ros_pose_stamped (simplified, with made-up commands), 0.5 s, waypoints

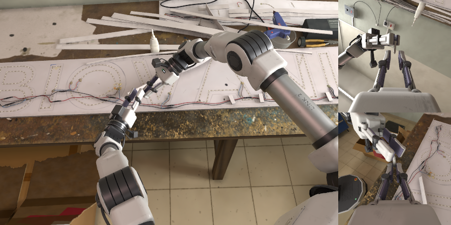R 729 -189 202, 25 83 -50, 97 -25 6, 7. L 734 -156 231, 37 -93 -4, 88 36 -31, 20. Camera 228 135 1067, 38 -32 -87, -72 -70 -5
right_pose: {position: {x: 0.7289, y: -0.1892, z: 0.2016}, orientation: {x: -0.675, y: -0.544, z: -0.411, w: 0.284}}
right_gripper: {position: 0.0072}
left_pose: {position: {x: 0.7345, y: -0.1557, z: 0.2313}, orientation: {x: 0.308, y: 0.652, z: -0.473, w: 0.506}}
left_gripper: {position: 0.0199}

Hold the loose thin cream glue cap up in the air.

right_pose: {position: {x: 0.7289, y: -0.1891, z: 0.2017}, orientation: {x: -0.675, y: -0.544, z: -0.411, w: 0.284}}
right_gripper: {position: 0.0000}
left_pose: {position: {x: 0.7322, y: -0.1612, z: 0.2212}, orientation: {x: 0.311, y: 0.652, z: -0.471, w: 0.506}}
